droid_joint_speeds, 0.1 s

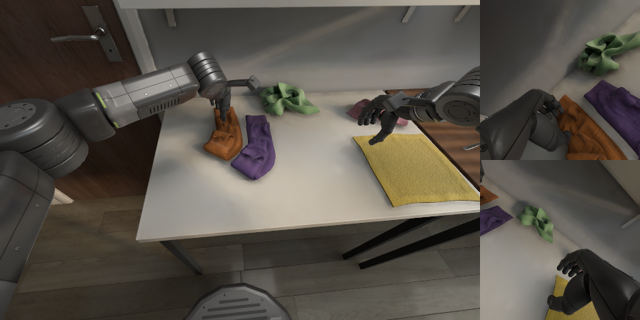R joints 83 81 -64 116 -115 66 -138, 511 -387 112, 8 0 -100, 99 -7 8, 52, tips 15 13 124, 21 80 125, 4 80 125, -13 81 122, -28 83 109. L joints 98 12 -89 70 56 -64 57, 676 -9 61, 6 -1 -100, -99 16 -6, 36, tips 15 -21 125, 21 -72 125, 4 -72 125, -13 -73 121, -28 -75 109. Torso joints 174. Base. Head -5 42. Camera 164 -10 466, 61 -6 -79, -9 -100 1

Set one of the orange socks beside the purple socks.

[0.00, 0.00, 0.00, 0.00, 0.00, 0.00, 0.00, 0.46, 0.000, 0.000, 0.000, 0.000, 0.000, 0.000, 0.000, 0.000, 0.000, 0.000, 0.000, 0.000, 0.000, 0.000, 0.000, -0.03, -0.22, -0.04, -0.30, -0.19, -0.14, 0.36, 0.62, 0.000, 0.000, 0.000, 0.000, 0.000, 0.000, 0.000, 0.000, 0.000, 0.000, 0.000, 0.000, 0.000, 0.000, 0.000, 0.000, 0.000, 0.000, 0.00, 0.00, 0.00]
